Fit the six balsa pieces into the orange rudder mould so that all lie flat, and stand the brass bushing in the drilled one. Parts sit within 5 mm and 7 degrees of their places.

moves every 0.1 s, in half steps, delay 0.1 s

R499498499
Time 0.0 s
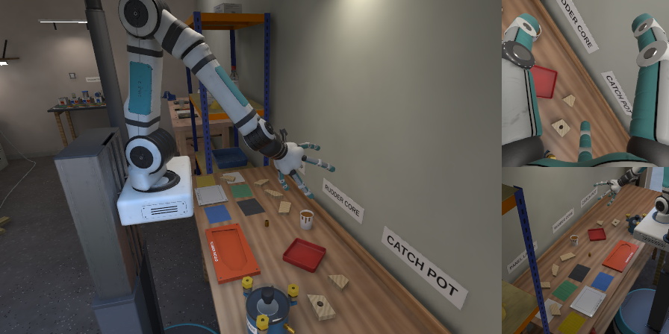C523 R544596461564564543547511413158t500410647i585472647m553573647r447573647l415472647e435481442

Ri502499499l498499499
Ri510497495l490497495
Ri519494489l481494489
Ri518494489l482494489
Ri516495489l484495489
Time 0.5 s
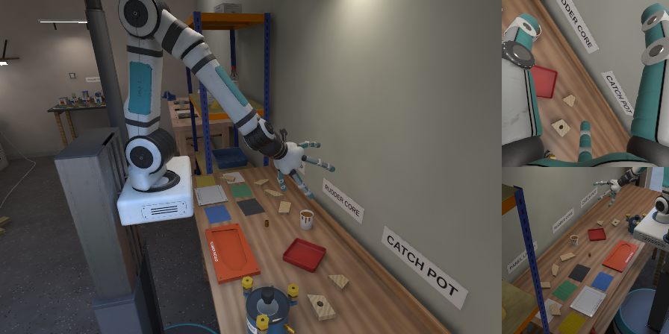C523 R544596461564564542547511413158t500410647i598468640m553573647r447573647l402468640e435481442

Ri512496491l488496491
Ri507498494l493498494
Ri504499496l496499496
hold
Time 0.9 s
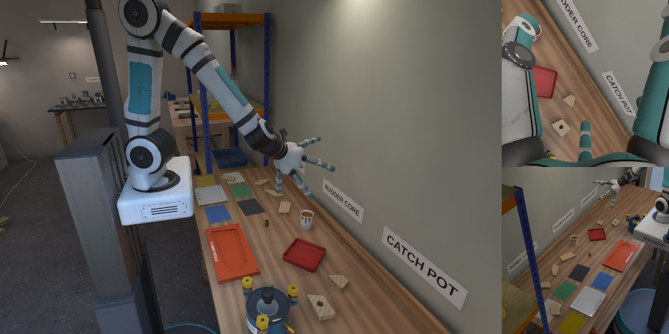C523 R544596461564564542547511413158t500410647i611464631m553573647r447573647l389464631e435481442

B495501500
B483504500
B467507500
B454510500
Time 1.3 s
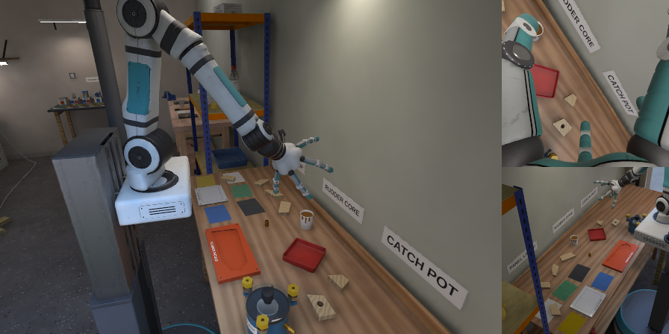C523 R541597461564564543547511413158t500410647i612464629m553573647r447573647l388464629e432481442

B447511500
B447512500
B455510500
B468507500
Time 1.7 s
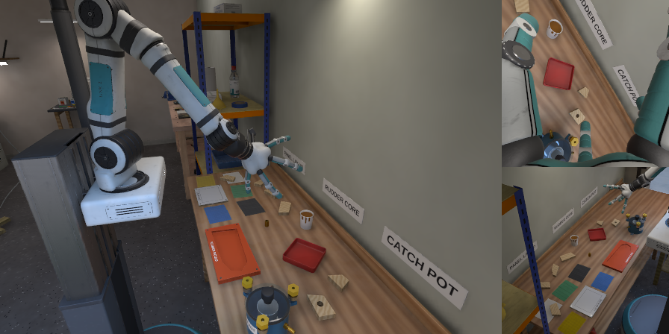C523 R516595460564564542547511413158t500410647i612464629m553573647r447573647l388464629e410481442

B484503500
hold
hold
hold
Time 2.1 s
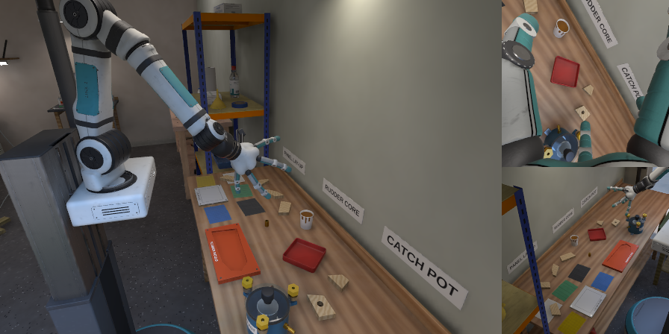C523 R511596460564564542547511413158t500410647i612464629m553573647r447573647l388464629e402481441

hold
hold
hold
hold
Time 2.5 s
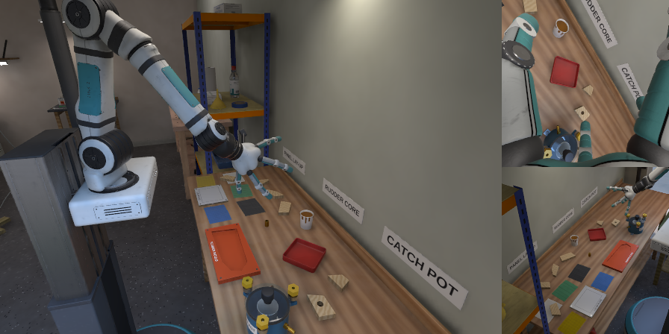C523 R511596460564564542547511413158t500410647i612464629m553573647r447573647l388464629e402481441

hold
hold
R499502499
R499510499e500512500
R499522499e499524501
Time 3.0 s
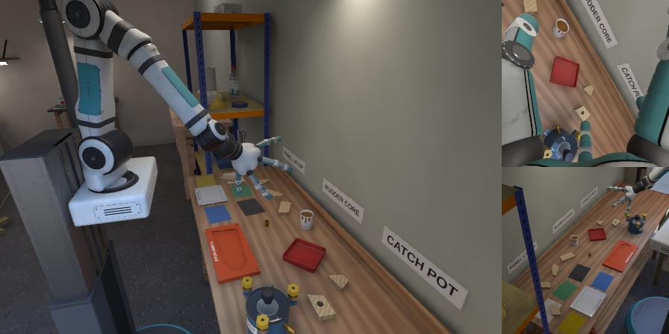C523 R511596460564564542547511413158t500410647i612464629m553573647r447573647l388464629e402481441

R499532499e497536500
R499540499e501540499
R499550499e510544499
R499550499e510544499
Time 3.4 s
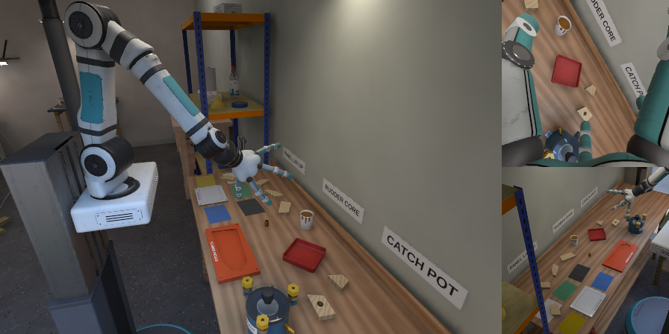C523 R511603460564564542547511413158t500410647i612464629m553573647r447573647l388464629e403488441

R499544499e503542500
R499538499e500542500
R499540499e500542500
R499542499e500542500
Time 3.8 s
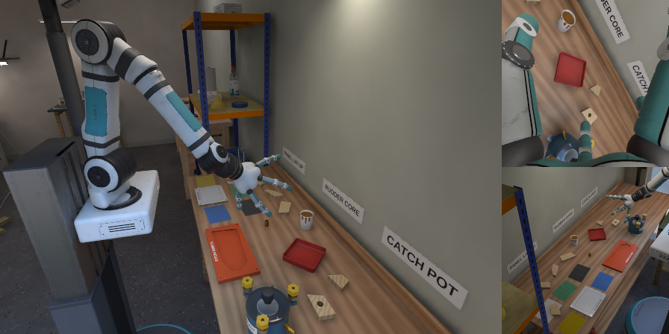C523 R511613460564564543547511413158t500410647i612464629m553573647r447573647l388464629e404497441

R499540499e497542500
R499538499e497542500
R499540499e500542500
R500540497e500542500
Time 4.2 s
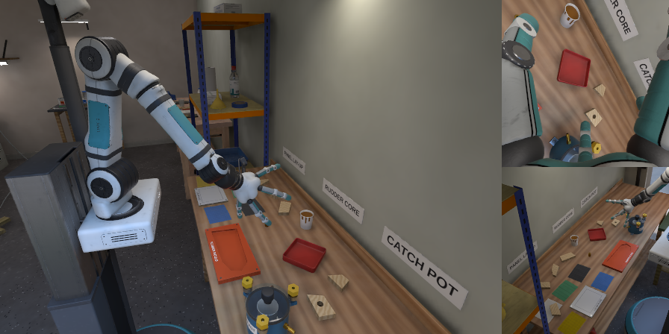C523 R511622460564564543547511413158t500410647i612464629m553573647r447573647l388464629e404506441

R500540497e499542501
R499542499e500542500
R499542499e500542500
R499542499e500542500
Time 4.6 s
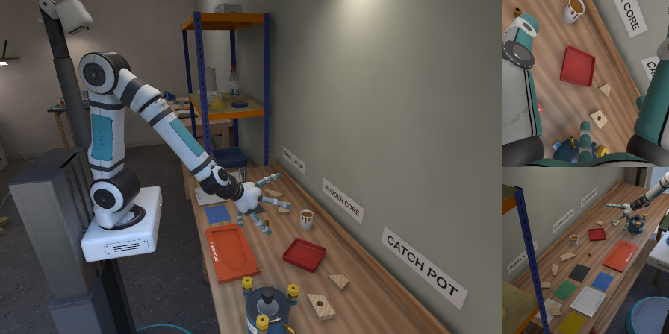C523 R511631460564564542547511413158t500410647i612464629m553573647r447573647l388464629e404515441

R499540499e499542501
R499540499e497542500
R499540499e497542500
R499536499e496542501
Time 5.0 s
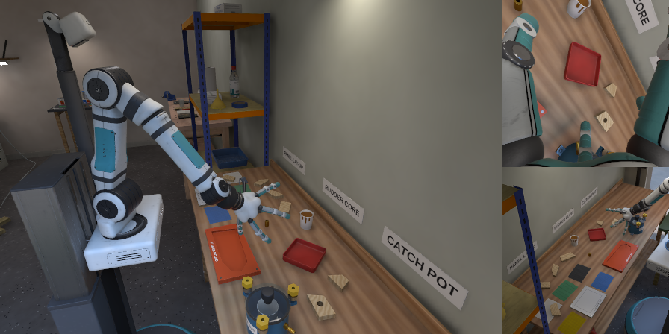C523 R511640460564564542547511413158t500410647i612464629m553573647r447573647l388464629e404524441

R499528499e489540502
R499518499e490528501
Re496512501
hold
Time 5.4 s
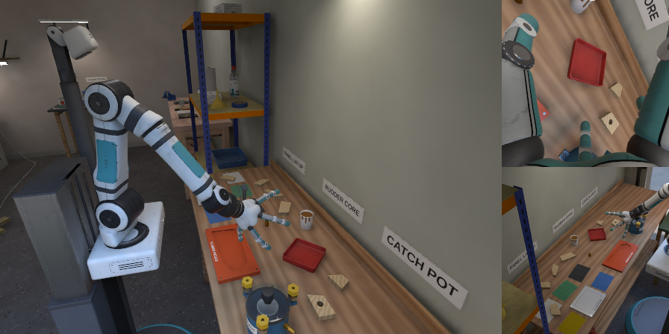C523 R511647460564564542547511413158t500410647i612464629m553573647r447573647l388464629e402532441

hold
hold
hold
R503498516497498500500t500502500m499499500r501499500
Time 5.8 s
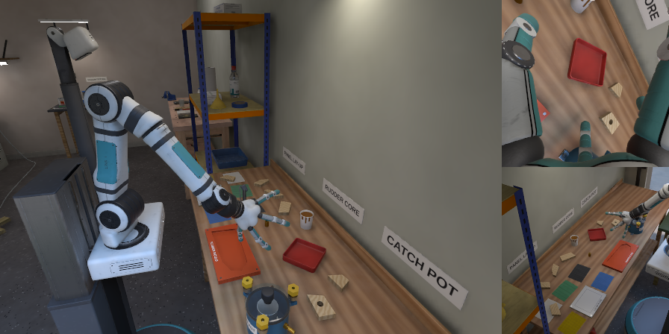C523 R511647460564564542547511413158t500410647i612464629m553573647r447573647l388464629e402532441

R510496534492496500500t500505500m497496500r503496500
R518500559483494502500t500508500m495493500r505493500
R522506575477494507500t500510500m494492500r506492500
R519508569475494509500t500510500m494491500r506491500
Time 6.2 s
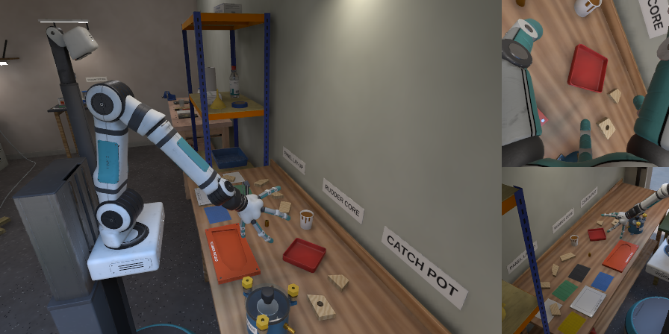C523 R514647469562568539550504414150t500417647i612464629m549567647r451567647l388464629e403532443

R516506550478494509500t500508500m494491500r506491500
R511504536483496508500t500506500m494491500r506491500
R510504529487496506500t500505500m494491500r506491500
R507502526488496505500t500506500m493491500r507491500
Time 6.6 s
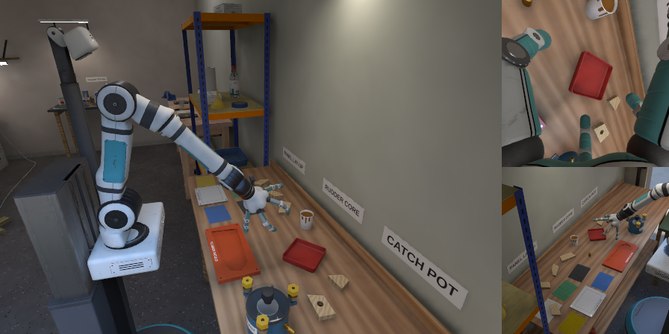C523 R517649480556577529553494416126t500427647i612464629m541557647r459557647l388464629e407533446

R507502526490496507500t500507500m493491500r507491500
R506502527490494507500t500508500m493491500r507491500
R508506530490494507500t500508500m493491500r507491500
R514508539487492506500t500508500m494492500r506492500
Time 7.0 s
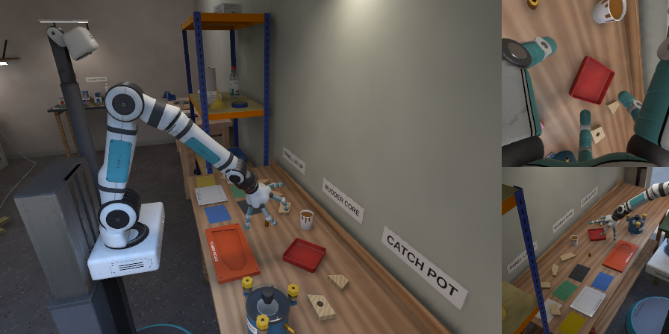C523 R519650486552582525557489419103t500436647i612464629m534546647r466546647l388464629e410534448

R514510549484490509500t500508500m497496500r503496500
R522516572483482508500t500508500m498497500r502497500
R530522596483474505500t500509500
R534530612487468501500t500505500
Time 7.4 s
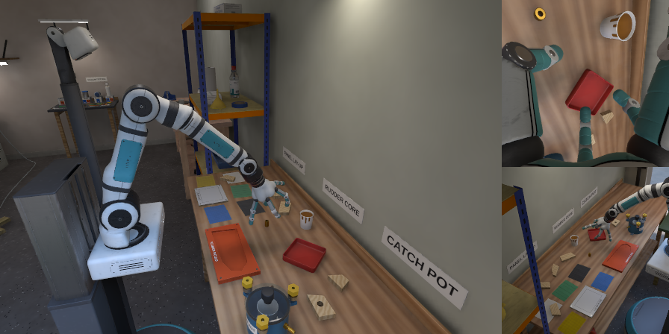C523 R523654499545587520566483427087t500445647i612464629m529540647r471540647l388464629e418537454

R534532615490466498500t500501499
R532532611490468501500t500502500
R531532606490470507500t500502500
R529530595485472516500
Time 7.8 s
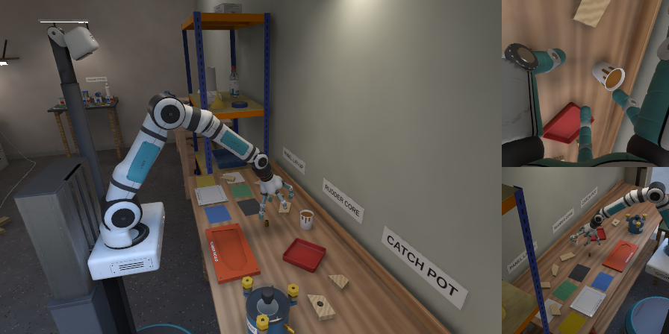C523 R530661524538590521581478446083t500449647i612464629m529540647r471540647l388464629e432545466

R525526582480476523500
R523522568480482526500
R520522558483486526500
R517520552483488523500
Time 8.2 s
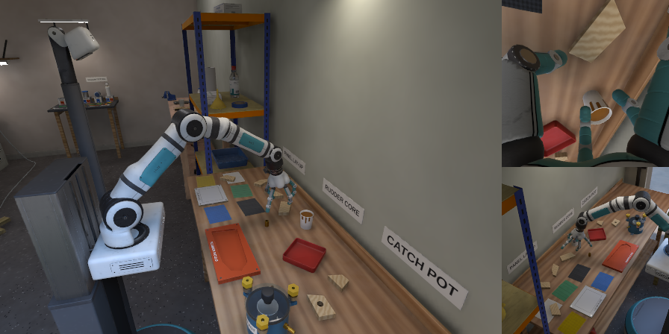C523 R535667541519597513592487462082t500451647i612464629m529540647r471540647l388464629e445560479

R514520549485488522500
R513522545488488516500
R514524539491490514500
R508524530494492508500
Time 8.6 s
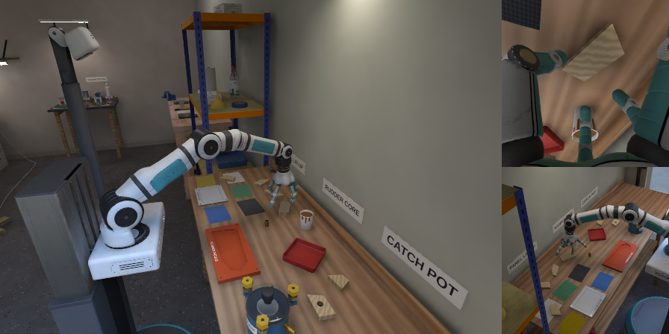C523 R538673551504600503596497472082t500451647i612464629m529540647r471540647l388464629e455581490

R506524522497494506500
R502514511
R501508504
hold
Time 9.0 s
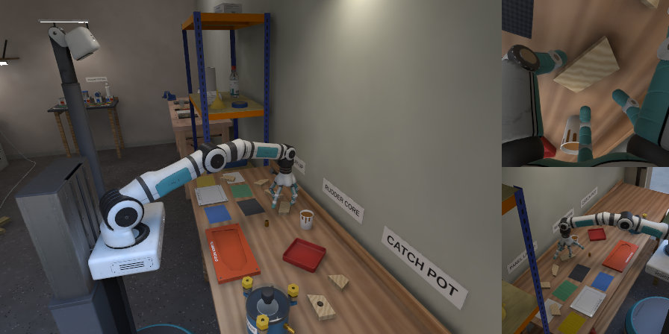C523 R539677556500600500597500475082t500451647i612464629m529540647r471540647l388464629e459596494

hold
hold
R499498496
hold
R500502494
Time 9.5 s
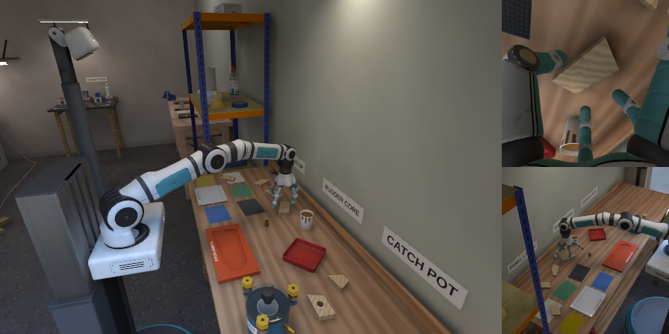C523 R539678556500600500597500475082t500451647i612464629m529540647r471540647l388464629e459597495

R502508493
R502516490
R502520490
R502514493
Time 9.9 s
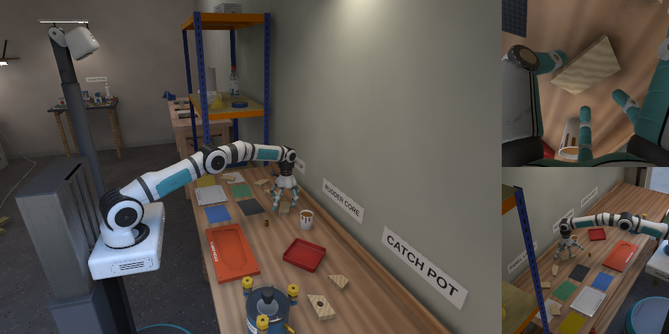C523 R540681555500600500597500475082t500451647i612464629m529540647r471540647l388464629e460597494

R500508494
hold
hold
hold
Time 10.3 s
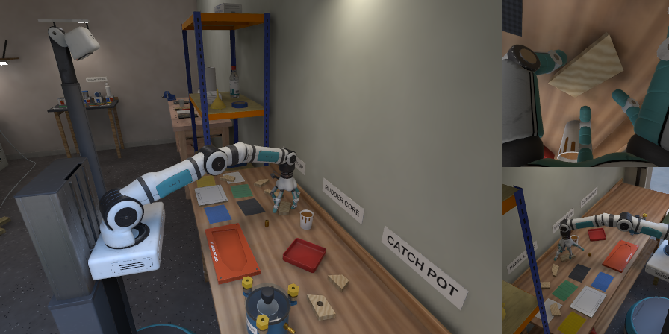C523 R540683554500600500597500475082t500451647i612464629m529540647r471540647l388464629e460599494

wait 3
R496496496
hold
hold
R497496497
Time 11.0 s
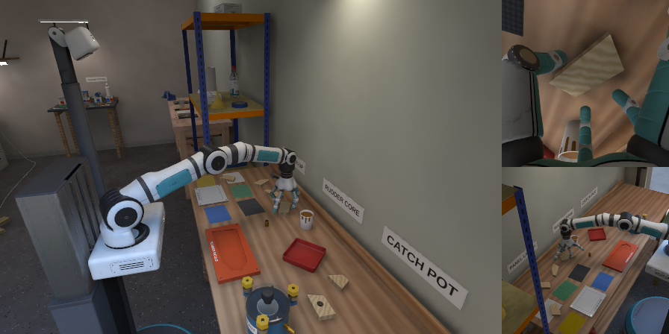C523 R540682554500600500597500475082t500451647i612464629m529540647r471540647l388464629e460598494

hold
Rt500501500m499499500r501499500
R499508499t500505500m497496500r503496500
R499522499t500508500m495493500r505493500
R499530499t500510500m494491500r506491500
R499526499t500511500m493491500r507491500
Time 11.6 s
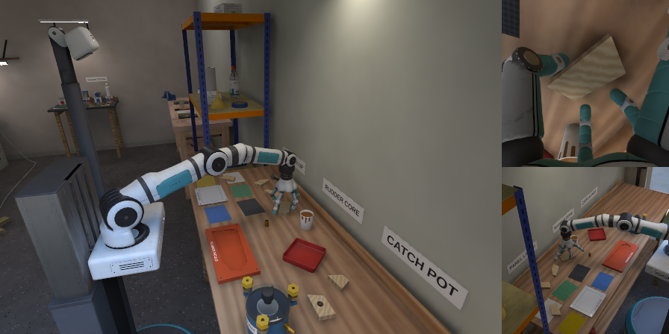C523 R540686554500600500597500475071t500457647i612464629m526535647r474535647l388464629e460599494

R499514499t500511500m493490500r507490500
R497504497t500503499m499498499r501498499
Rt500504498i499500501m498497498r502497498l501500501
Ri497501503m499497498r501497498l503501503
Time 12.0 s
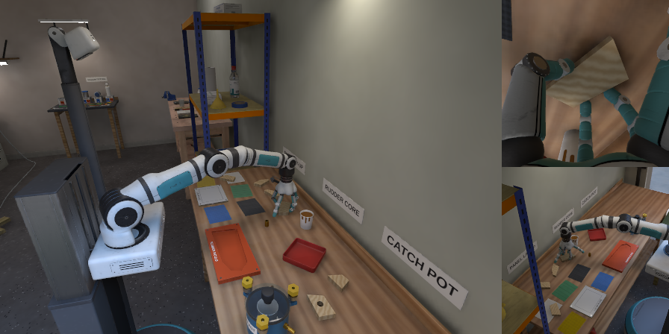C523 R540688554500600500597500475057t500463647i612464629m521530647r479529647l388464629e461601494

Rt500506498i496501504m498495498r502495498l504501504
Ri495502504m498495499l505502504
Ri494502505r502496499l506502505
Ri494502505l506502505
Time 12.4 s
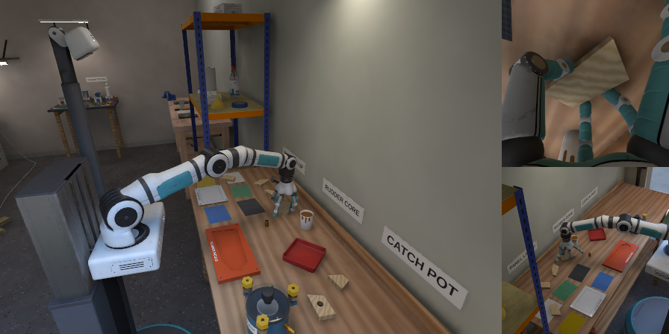C523 R540689554500600500597500475055t500464647i608465633m520529646r479529646l392465633e461601494

hold
R497486497i494502504m499496499l506502504
R497468497i494502504r501496499l506502504
R490452492500498497500
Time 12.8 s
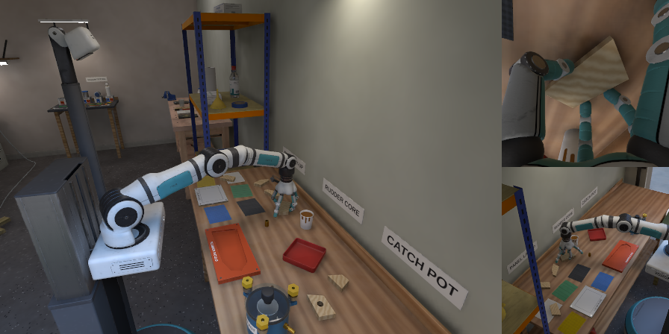C523 R540687554500600500597500475055t500464647i602467638m521529647r480529647l398467638e460601494

R481444485503496494500
R474448477508494490500
R470460473511494485500
R465470470512494481500
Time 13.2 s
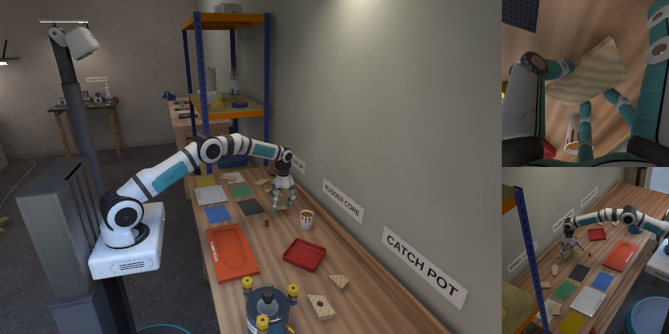C523 R537677551505600504597496478055t500464647i598468640m521529647r479529647l402468640e456585491

R461474468515494478500
R457478464518494475500
R453482459518492473500
R447484453517490468500
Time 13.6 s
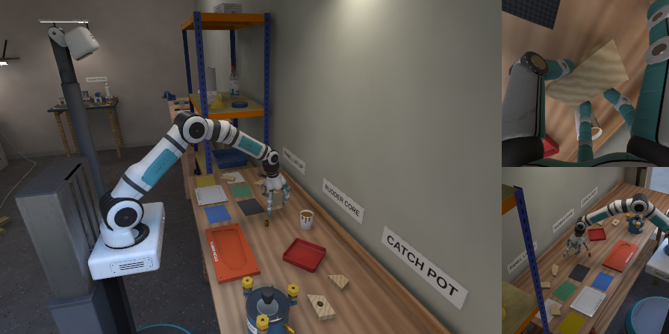C523 R529672545522596517596481481055t500464647i598468640m521529647r479529647l402468640e445563483

R442486450517490468500i499500501m500495499r500495499l501500501
R429488442514488471500
R417490432507484475500
R406492423497482484500
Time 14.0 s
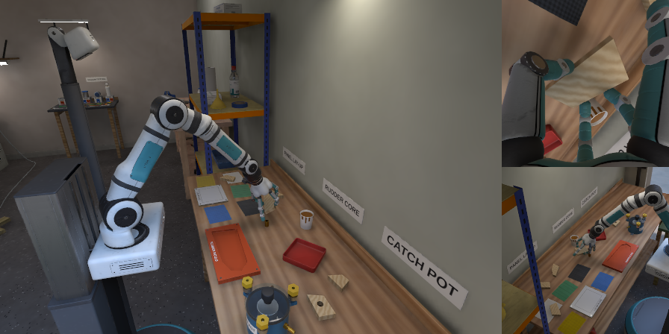C523 R516669534541586530591462486055t500464647i598468641m521529647r479528647l402468641e432547472

R398494417488480495500
R398498417481480506500
R399502418475480514500
R406506423470480527500
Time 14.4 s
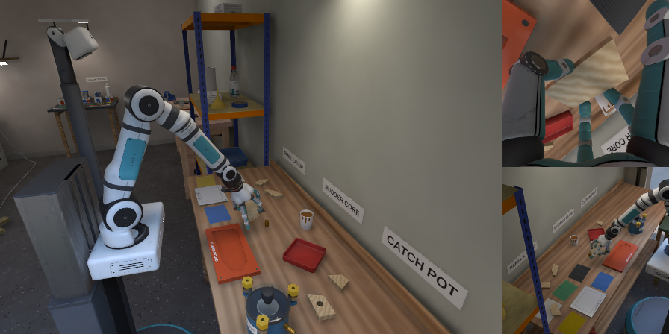C523 R498668519540587529591458501055t500464647i597468641m521528647r479528647l403468641e417538462

R416508430464482541500
R421510436464484546500
R423514438468486542500
R428518441477488531500
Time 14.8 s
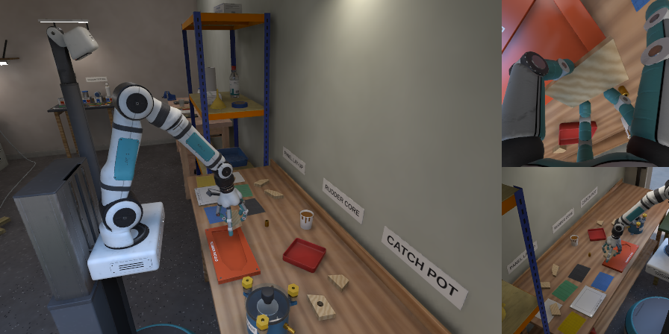C523 R477671502512599509597487523055t500464647i597468641m521528647r479528647l403468641e411535457

R439520450486490521500
R456518467492494510500
R477512483
R490504492
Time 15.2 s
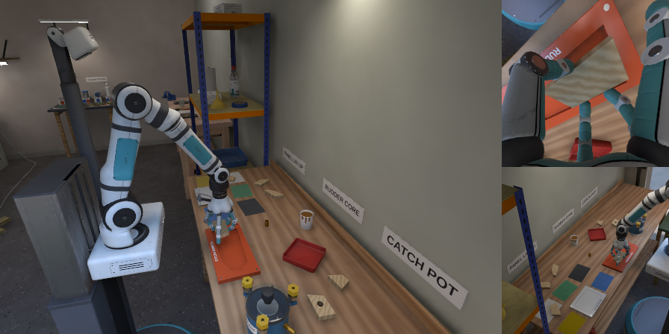C523 R465675493500600500596500529055t500464647i597468641m521528647r479528647l403468641e411535456

hold
hold
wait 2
R501500499
hold
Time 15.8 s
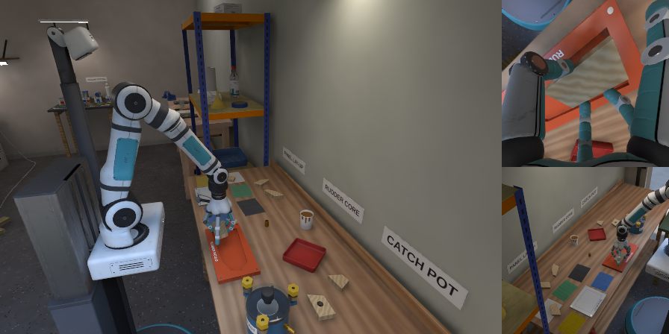C523 R465675493499600500596501529055t500464647i597468641m521528647r479528647l403468641e410535456

hold
hold
R500516497503498500500
R500532497
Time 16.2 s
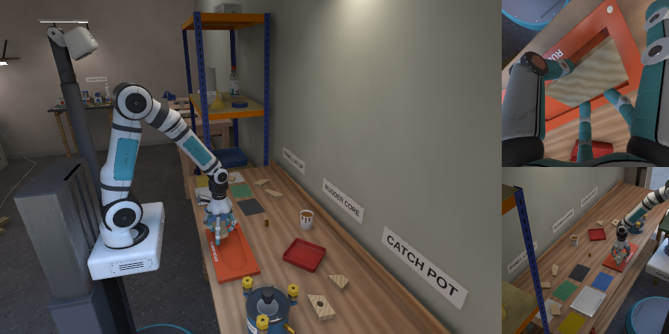C523 R465675493499600500596501529055t500464647i597468641m521528647r479528647l403468641e411535456

R499538496
R500534497
R500528497
R499520499
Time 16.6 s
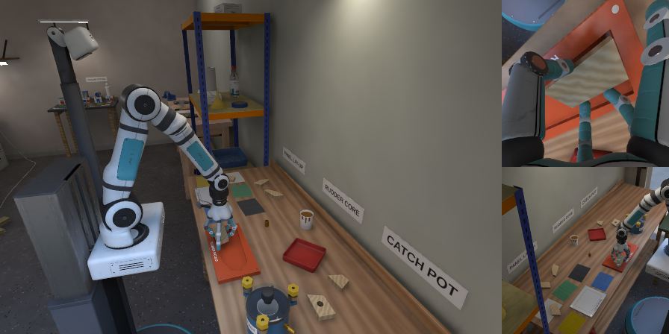C523 R465682493499600501596501530055t500464647i597468641m521528647r479528647l403468641e416537460

R493508501
R489502502
R491498502
hold
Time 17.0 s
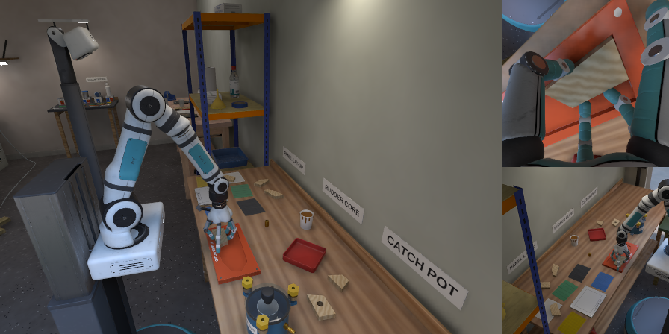C523 R464686493499600501596501530055t500464647i597468641m521528647r479528647l403468641e418538461

R497498497
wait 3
R497500497t500503499m500497499r500498500
Rt500499500m500499500r500499500
Rm500501500r500501500
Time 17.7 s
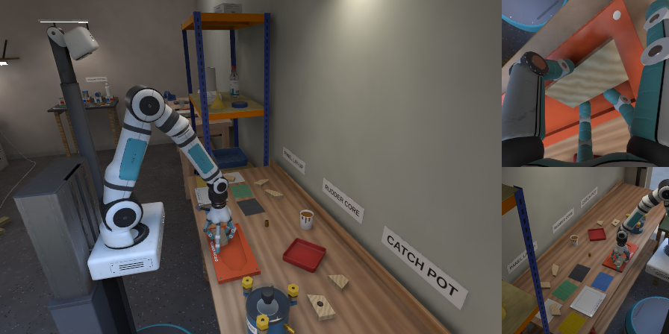C523 R464686494499600501596500530056t500464647i597468641m521529647r479528647l403468641e418538461

Rt500499500m501501500r499500500
Rt500499500r499501500
R499496499t500498500m502500500
R499486499t500495500i501500499m504504500r496504500l499500499
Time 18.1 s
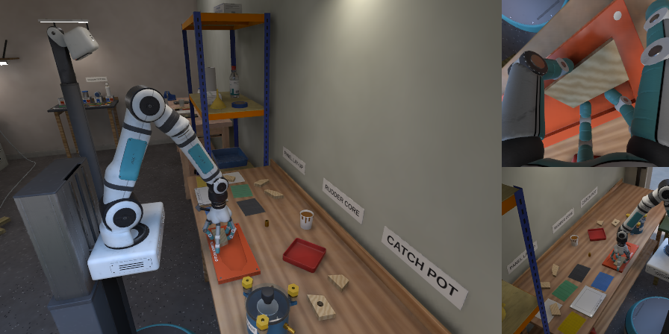C523 R464686494499600501596500530059t500462647i597468641m521531647r478530647l403468641e418538461

R499474499t500492500i508498494m507507499r494507499l492497494
R499468499i511496492m505507500l489496492
R499466499i511496492m503504500r497504500l489496491
R499466499i508497493l492498493
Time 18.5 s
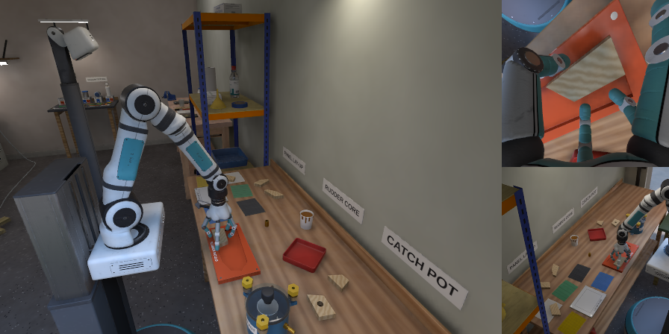C523 R464682494499600501596500530073t500455647i603467637m527536647r474536646l397466637e415537459

R500468497i505499495l494499495
R500480497i503499497l496499497
Ri503499498
R499498499
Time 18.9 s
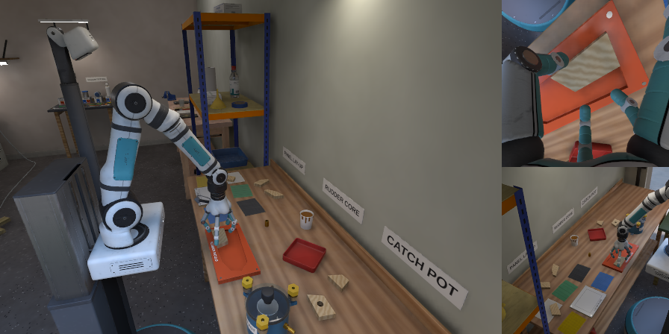C523 R464676494499600501596500530076t500454647i611464630m527537647r473537647l388464629e410535456

hold
B500499500
B501491500
B503480500
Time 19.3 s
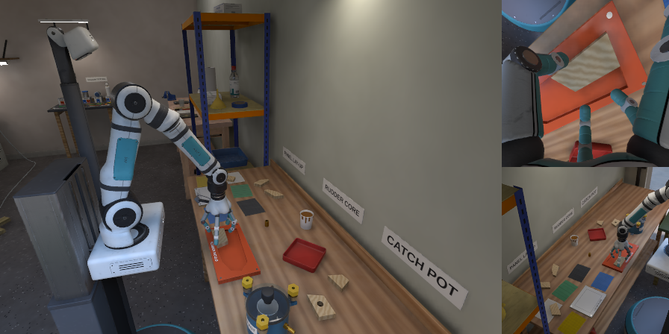C523 R464676493499600501596500530076t500454647i613463629m527537647r473537647l387463629e410535456

B504473500
B504478500
hold
hold
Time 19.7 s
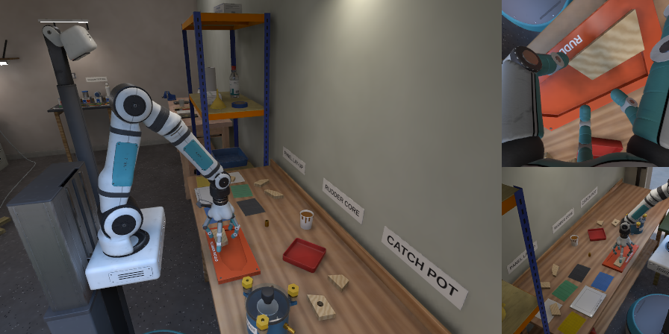C523 R468676483499600501596500530076t500454647i613463629m527537647r473537647l387464629e414535447

hold
hold
hold
hold
